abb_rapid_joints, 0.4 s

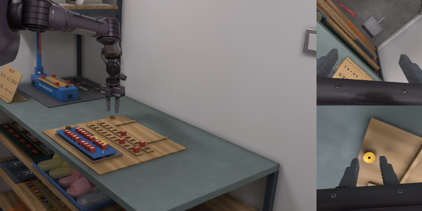R joints 74 43 -103 56 -63 3 -56, 555 -379 55, 0 -1 -100, -32 -95 1, 36. L joints -28 130 30 112 -72 30 137, 443 320 364, 0 0 -100, 0 100 0, 110. Torso joints 885. Base. Camera -1255 -801 683, 95 10 -31, 13 -99 5
T_ROB_R: MoveAbsJ [74.1,42.6,-103.3,55.7,-63.1,2.9,-56.3], vmax, fine, tool0;
T_ROB_R: g_MoveTo 36.2;
T_ROB_L: MoveAbsJ [-27.7,129.7,30.4,111.9,-72.2,30.1,136.6], vmax, fine, tool0;
T_ROB_L: g_MoveTo 110.0;
Set_torso [884.9];
Set_base [0.0,0.0,0.0];

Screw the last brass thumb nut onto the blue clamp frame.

T_ROB_R: MoveAbsJ [73.6,42.4,-103.3,55.4,-62.5,2.7,-56.1], vmax, fine, tool0;
T_ROB_L: MoveAbsJ [-27.8,129.8,30.4,111.8,-72.2,30.1,136.6], vmax, fine, tool0;
Set_base [-0.1,0.1,0.0];
